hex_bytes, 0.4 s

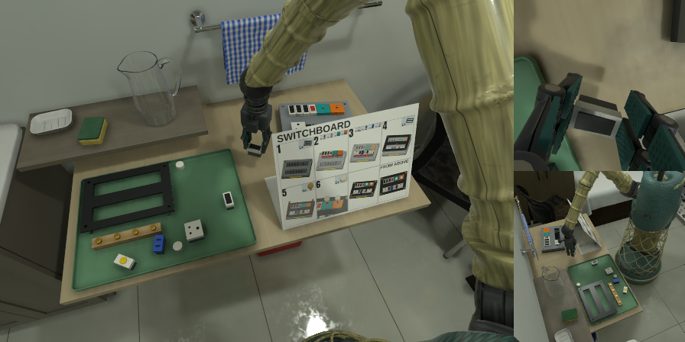R -2 702 596, 0 100 -2, 95 0 -30, 46. Base. Camera 800, 0 82 57, 100 0 0

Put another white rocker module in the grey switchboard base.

B8CAD17857FD80EE16B15800800800
